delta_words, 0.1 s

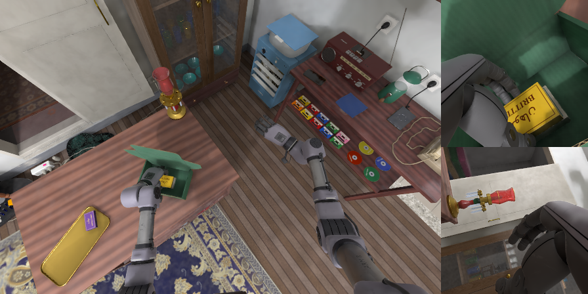R 197 753 397, -30 50 81, -82 -57 4, 50, tips 15 14 124, 23 79 125, 5 79 125, -14 79 122, -35 80 109. L -284 881 170, 0 100 0, -20 0 -98, 52, tips 16 -10 124, 23 -77 125, 5 -77 125, -13 -76 122, -33 -72 109. Base. Camera 925, 0 93 36, 100 0 0

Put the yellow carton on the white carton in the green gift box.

R right 0t500500500i500500500m500500500r500500500l500500500 L down 5 near 1 tipaway 0 close 15t499491500i500504499m500501500r500500500l500500500 B500500500
